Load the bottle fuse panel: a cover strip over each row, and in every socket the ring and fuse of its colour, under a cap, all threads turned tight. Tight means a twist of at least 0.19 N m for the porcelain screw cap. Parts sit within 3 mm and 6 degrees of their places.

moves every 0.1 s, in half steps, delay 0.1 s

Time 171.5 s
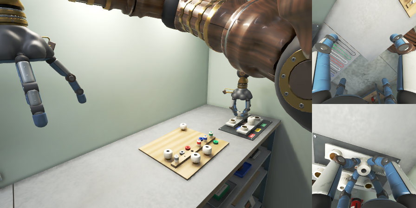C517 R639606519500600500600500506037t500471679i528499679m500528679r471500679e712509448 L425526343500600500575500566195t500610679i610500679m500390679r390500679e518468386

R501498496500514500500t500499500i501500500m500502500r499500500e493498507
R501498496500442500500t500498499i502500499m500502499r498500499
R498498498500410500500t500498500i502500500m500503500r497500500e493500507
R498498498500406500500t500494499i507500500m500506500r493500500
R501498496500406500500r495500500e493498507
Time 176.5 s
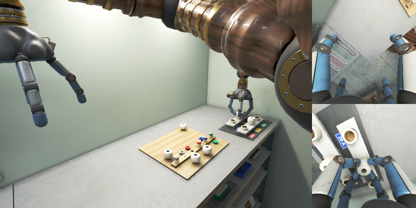C517 R639607519500600500560500580036t500473678i528499678m501528678r472500678e712508449 L425526343500600500575500566195t500610679i610500679m500390679r390500679e518468386

R500496498500596500500i479504489m497479489r519498490
R500496498502596498500
R502496498502596498500i479507489m493479489r519494490e498504502
R502496498500590500500i480511490m490479490r519490490
R503496496500556500500t501515493i482515491m485480490r519484490
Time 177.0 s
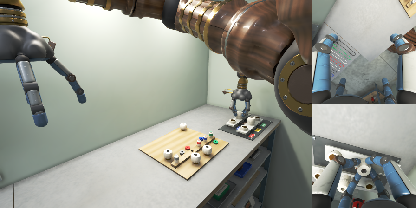C517 R639607520500600500600500506034t500473678i524491677m509526677r472511677e712510449 L425526343500600500575500566195t500610679i610500679m500390679r390500679e518468386

R501496494500522500500i484520492m482482491r520478490e493498507
Rm479483491
hold
Rt501512494i487512493m488485492r517486492
Rt500504498i496504498m496495498r505496498
Rt500499500i501500500m500501500r499500500
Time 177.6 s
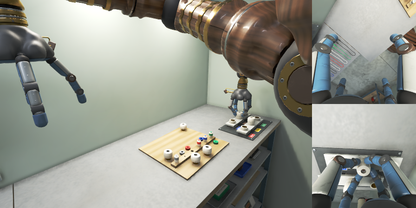C517 R639607520500600500600500498033t500473678i524490677m510526677r472512677e712509449 L425526343500600500575500566195t500610679i610500679m500390679r390500679e518468386

Rt500499500
Rt500498500i501501500m498502500r498499500
Rt500498500i502502500m498502500r497499500
Rt500495499i507504500m497506500r494497500
Rt500493500i511505501m495509501r493493501
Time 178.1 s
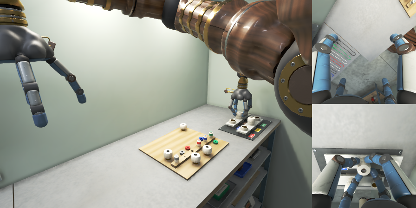C517 R639607519500600500600500496040t500469679i528489677m510529677r470512677e712509449 L425526343500600500575500566195t500610679i610500679m500390679r390500679e518469386

Rt500495500i511510501m493508501r495491501
Ri505507501m493504501r497492501
Ri501505501
hold
Rm499500500r499499500
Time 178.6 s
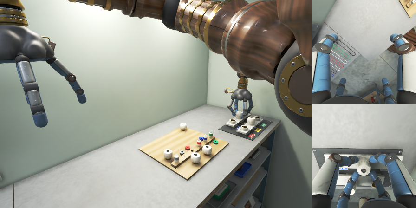C517 R639607519500600499600500496054t500463679i537499679m501537679r463501678e712509449 L425526343500600500575500566195t500610679i610500679m500390679r390500679e518469386

Ri500501500
Rr499499501
R500496498
R500488498
R501476496
R501464496
R498458498t500502500i497500500m499498500r504500500
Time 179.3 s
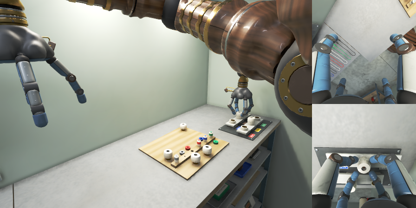C517 R640603519500600500600500496054t500463679i537500679m501537679r462500679e712507448 L425526343500600500575500566195t500610679i610500679m500390679r390500679e518469386

R497466495500496500500t500508500i492500500m499492500r509500500
R494482491500490498500t500510500i490500500m500490500r506500499
R483492481500474500500t500505500i495500500m500495500r506500499
R473496468500458500500r502500500e490496508
R462498456500444500500t500503499i495500498m500496498r507500498e490490508
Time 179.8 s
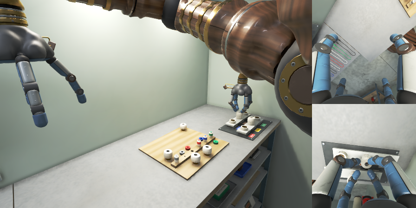C517 R636598515501600500599500515038t500472679i529500679m500529679r470500679e712504448 L425526343500600500575500566195t500610679i610500679m500390679r390500679e518468386

R450498444500432500500t500502500i497500500m500498500r502500500
R442498430500428500500t500502499i496500499m500497499r503500499
R435498422500426500500t500505497i491500496m500492496r508500496e483498513
R430498421498426500500t500499501i501500501m500500501r500500501e475496522
R428498419498426500500e469500525
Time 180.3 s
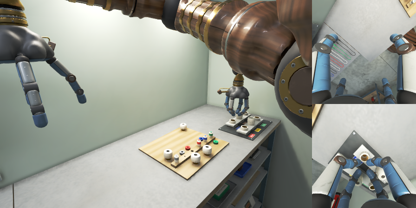C517 R619598497501600500567499575027t500476677i522500677m500523676r477500676e709502451 L425526343500600500575500566195t500610679i610500679m500390679r390500679e518469386

R428498419498426502500t500497502i505500502e466498526
R430500417498428502500e462506527
R430494421500428500500e455498532
R430500419498426500500e448502535
R430498419498426500500e442504536
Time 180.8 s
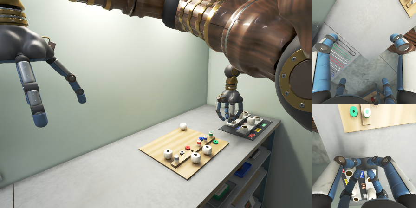C517 R599598476501600501501499600033t500473679i527500679m500526679r474500679e698501458 L425526343500600500575500566195t500610679i610500679m500390679r390500679e518468386

R430500419498426502500e438506535
R435496426498426502500e434498534
R442498432500428500500e435498532
R449498439500428500500e442504528
R457500449498428500500e447504522
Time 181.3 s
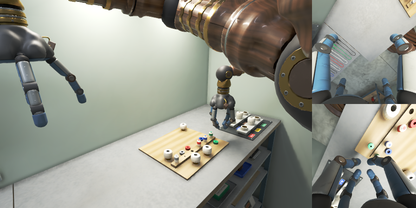C517 R582599457501600501435500576034t500473679i527500679m500526679r474500679e682501467 L425526343500600500575500566195t500610679i610500679m500390679r390500679e519468386

R465506461498434500500e452502519
R473516468498442502500e459504514
R482518478500458502500e474512509
R490516486500476500500e482512507
R496506491500490500500e487508504
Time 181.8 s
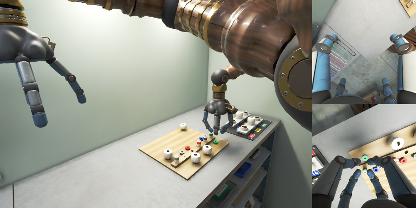C517 R576603450501600500408501538034t500473679i527500679m500526679r474500679e673502471 L426526343500600500575500566195t500610679i610500679m500390679r390500679e519468386

hold
hold
hold
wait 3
R503508496t500506500i495500500m500495500r505500500
R505518495t500510500i490500500
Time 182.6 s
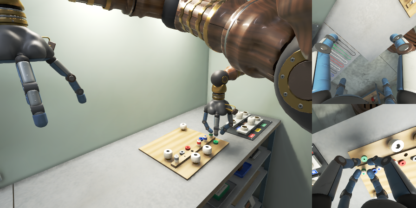C517 R575603449501600500407500538033t500473679i527500679m500526679r474500679e673503471 L425526343500600500575500566195t500610679i610500679m500390679r390500679e519468386

R503530494t500505500i495500500m500494500r506500500
R501540496t500505500i495500500m500494500r506500500
R500540498t500501499i499500499m500499499r501500499
R500532498t500505498i494500497m500495497r505500497
R501518496t500501500i498500500m500497500r502500500
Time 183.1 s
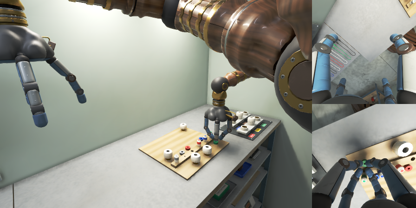C517 R576613449501600500407501538017t500482678i519500678m500519679r481500679e672510471 L425526343500600500575500566195t500610679i610500679m500390679r390500679e519468386

R501510496t500502499i497500499m500496499r504500499
R503504496t500505497i493500496m500492496r509500496
R509502496t500509495i487500493m500487493r514500492
R516500493i488500494m500490495r512500494e511496498
R520498490m500494497e513494496
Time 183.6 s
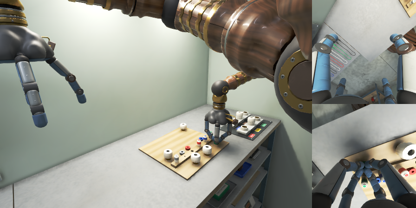C517 R577615449500600500407500538000t500490675i516501677m500508673r485500677e674510470 L425526343500600500575500566195t500610679i610500679m500390679r390500679e519468386

R522498490t500499501i492499496m500501500r508500496e517496495
R522498490t500493504i502499501m500509505r498500501e515496495
R518498491t500493504i502499502
R509498496t500492503i505499502m500509505r495501502
R505494497i504500501m500507503r496501501
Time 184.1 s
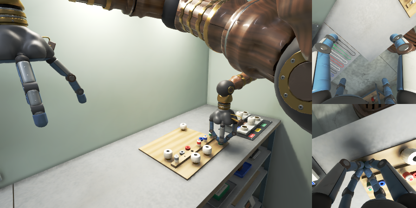C517 R583615447500600500407500538010t500484678i517500679m500514677r484499678e678509469 L425526343500600500575500566195t500610679i610500679m500390679r390500679e519468386

R500492498m500507502r497500500
R494488501t500493500i507500500m500512501r493500500
R487484502t500498500i502500500m500503500r497500500
Rt500494500i506500500m500506500r493500500
Rt500495500i505500500r495500500
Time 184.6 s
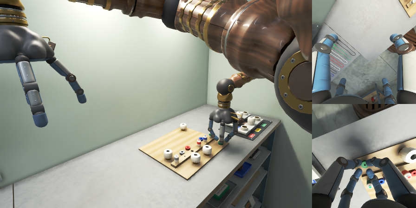C517 R581612447500600500407500538027t500477679i523500679m500524679r477500679e677508469 L425526343500600500575500566195t500610679i610500679m500390679r390500679e519468386

hold
Rt500498500
hold
hold
hold
R498498498500478500500t500502499i497500499m500497499r503500499
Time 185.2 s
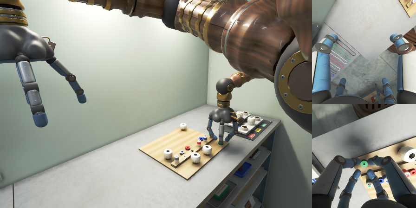C517 R581612447500600500407500538035t500472679i528500679m500527679r473500679e677508469 L425526343500600500575500566195t500610679i610500679m500390679r390500679e519468386

R498498498500454500500t500505498i492500497m500493497r507500497
R500498498500442500500t500501499i498500499m500498499r502500499e487478506
R500498498500440500500t500503499i495500498m500495498r504500498
R500504498500456500500t500498502i503500502m500503502r497500502
R501510496500474500500
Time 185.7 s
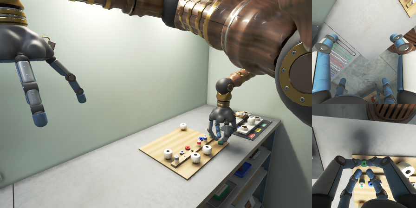C517 R581613447500600500400500491027t500476678i523500677m500522677r477500677e675503470 L425526343500600500575500566195t500610679i610500679m500390679r390500679e519467387

R500514498500488500500t500498501
R500520498
R501516496i501500500
R499508496
R499504496
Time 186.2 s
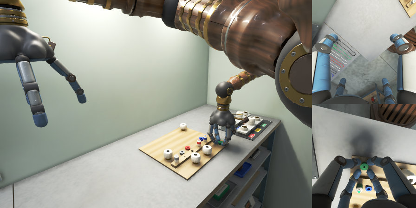C517 R581617447501600500401500486032t500474679i526500679m500526679r474500679e674506470 L425526343500600500575500566195t500610679i610500679m500390679r390500679e519467386

R500502498t500503500i497500500m500497500r503500500
R500502498t500508500i495500500m500495500r508500500
Rt500510500i495500500r505500500
Rt500505500i495500500m500495500r505500500
Rt500501499i497500499m500497499r503500499
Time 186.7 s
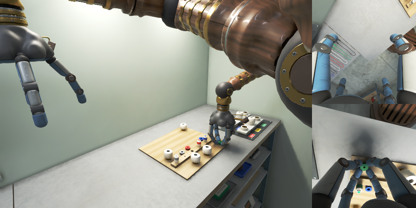C517 R581617447500600500401500486022t500480680i522500680m500522680r479500680e674506470 L425526343500600500575500566195t500610679i610500679m500390679r390500679e519467387

Rt500505496i491500495m500490495r510500495
Rt500510494i486500491m500485491r515500491
Rt500511494i484500491m500484491r516500491
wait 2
R501496496
R500490498
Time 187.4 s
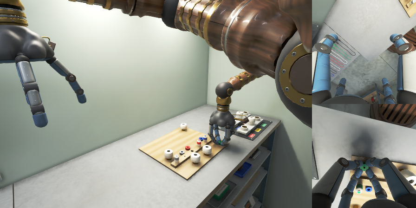C517 R581617447500600500401500486020t500481678i521500678m500520678r481500678e674506470 L425526343500600500575500566195t500610679i610500679m500390679r390500679e519467387

R500486498
R501482496
R501480496
R500480498
R500482498
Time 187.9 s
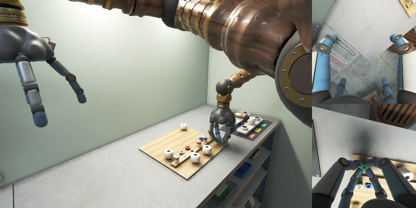C517 R581613447500600500401500486020t500481678i521500678m500520678r481500678e675503470 L425526343500600500575500566195t500610679i610500679m500390679r390500679e519467386

R498482498
R498480498
R502480498
R511482506
R522482514500502500500
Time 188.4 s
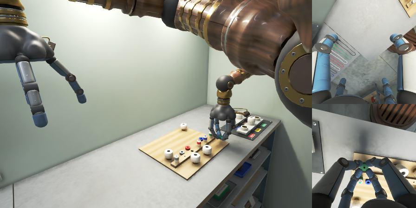C517 R582608448501600500401500486020t500481678i521500678m500520678r481500678e677500469 L425526343500600500575500566195t500610679i610500679m500390679r390500679e519467387

R541482530500504500500e544472482
R563482545500504500500
R582480561500506500500
R596480571500506500500e589470448
R602482575500506500500e584468445
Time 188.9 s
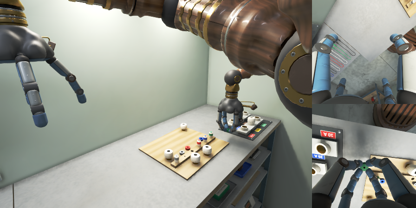C517 R601603462500600499400500491020t500481678i521500678m500520678r481500678e697492459 L426526343500600500575500566195t500610679i610500679m500390679r390500679e519467386

R604482575500506498500e578472444
R603480577502506498500e565476445
R603480579502506498500e559480448
R605484579500506500500e550488453
R605490577500508500500e540494459
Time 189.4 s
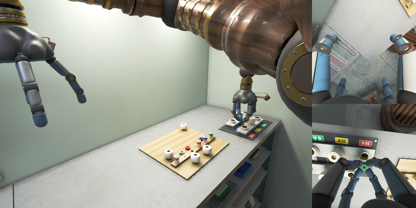C517 R630599484500600499400500496020t500481678i521500678m500520678r481500678e716485442 L425526343500600500575500566195t500610679i610500679m500390679r390500679e518467386

R603494577502508498500e533504468
R600496574502506498500e525508474
R589500566502506498500e518510483
R578502558502506498500e510514492
R563506545500506498500e504516499
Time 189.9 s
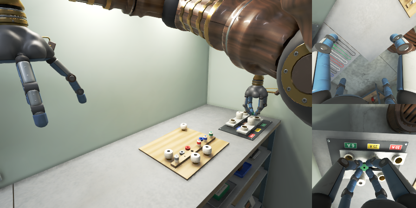C517 R657599504500600499400500503020t500481678i521500678m500520678r481500678e723487435 L425526343500600500575500566195t500610679i610500679m500390679r390500679e518467386

R549512534e502518502
R530514522502504498500e499514504
R518514512
R507514503
R500514498
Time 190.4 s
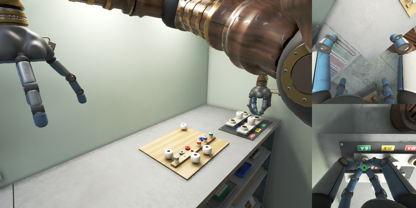C517 R665603510500600499400500506020t500481678i521500678m500520678r481500678e724491435 L425526343500600500575500566195t500610679i610500679m500390679r390500679e518467386

R499512496
R499508496
hold
R500500498
R500498498
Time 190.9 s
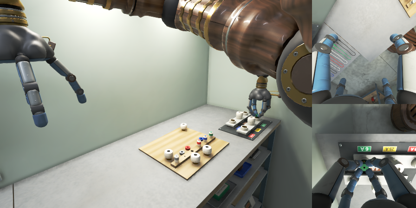C517 R665606510501600500400501506020t500481678i521500678m500520678r481500678e724492435 L425526343500600500575500566195t500610679i610500679m500390679r390500679e518467386

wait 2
R498500498
R497502495
R499504496
R500504498
R500502498
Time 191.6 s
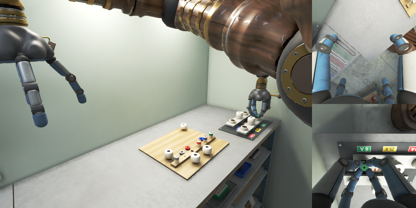C517 R664607510501600500400501506020t500481678i521500678m500520678r481500678e724493435 L425526343500600500575500566195t500610679i610500679m500390679r390500679e518467386

hold
hold
Rt500508496i489500495m500488494r511500494
Rt500503498i496500498m500496498r504500498
Rt500499500i501500500m500501500r499500500
Rt500499500m500501500r499500500
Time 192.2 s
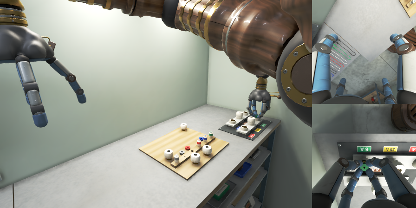C517 R664607510501600500400501505021t500480678i521500679m500521678r480500678e724493435 L425526343500600500575500566195t500610679i610500679m500390679r390500679e518467386

Rt500498500i502500500m500502500r498500500
Rt500498500i502500500r498500500
Rt500494500i505500500m500505500r494500500
Rm500504500
hold
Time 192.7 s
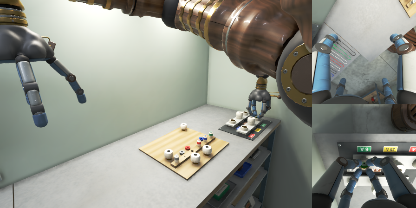C517 R664607510501600500400501506030t500475679i525500679m500525679r476500679e724493435 L425526343500600500575500566195t500610679i610500679m500390679r390500679e518467386

hold
Rm500501500r499500500
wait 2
R498488498
R497476495i499500500r501500500
R486464489m500499500e496476501
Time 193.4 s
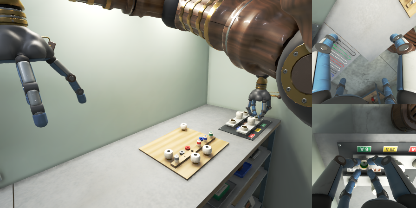C517 R664606510501600500400501506035t500473679i528500679m500528679r473500679e724492435 L425526343500600500575500566195t500610679i610500679m500390679r390500679e518467386

R469458480e491468504
R445466467e488478510
R425482457e482490519
R406494447e472494531
R392498438e462494540
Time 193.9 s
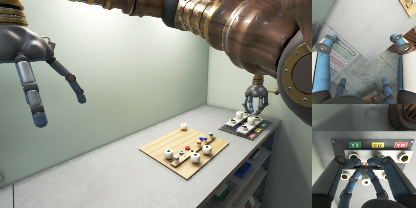C517 R650598502501600500400501506034t500473679i527500679m500527679r473500679e720486438 L425526343500600500575500566195t500610679i610500679m500390679r390500679e518467386

R386498435e454500546
R385498433e450504549
R387498433e443506552
R387498433e436512555
R386498435e424512559
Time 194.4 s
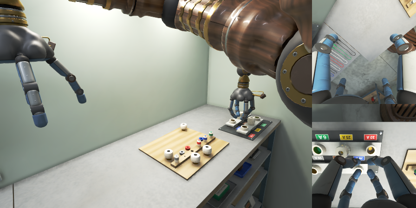C517 R619599485501600500400501506034t500473679i527500679m500527679r473500679e705486452 L425526343500600500575500566195t500610679i610500679m500390679r390500679e518467386

R386498435e418512558
R386498435e410518556
R390498436e411520552
R401498440e414520545
R414500449e416518537
